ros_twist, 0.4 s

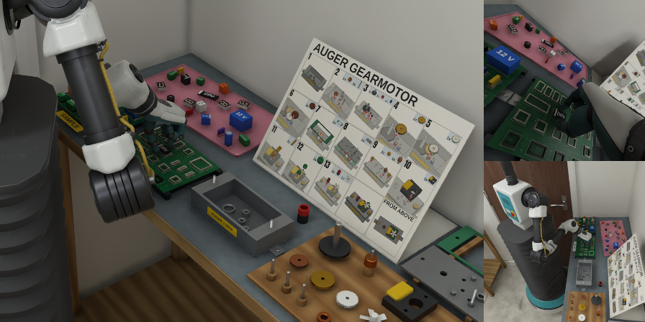R 225 -364 38, 0 -2 -100, 53 -85 2, 13, tips 14 27 125, 15 65 126, 6 44 68, -10 41 61, -22 40 55. Base. Camera -1234 -315 1039, 81 -12 -58, -11 -99 6

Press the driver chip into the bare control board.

twist: {linear: {x: -0.025, y: 0.028, z: 0.018}, angular: {x: 0.03, y: 0.01, z: 0.00}}
gripper: {position: 0.013}
thumb: {thumb_x: 0.002, thumb_y: 0.003, thumb_z: 0.000}
index: {index_x: 0.000, index_y: 0.000, index_z: 0.000}
middle: {middle_x: 0.000, middle_y: 0.000, middle_z: 0.006}
ring: {ring_x: 0.000, ring_y: -0.001, ring_z: 0.008}
little: {little_x: 0.001, little_y: -0.002, little_z: 0.006}
cmd_vel: {linear: {x: 0.000, y: 0.000}, angular: {z: 0.000}}
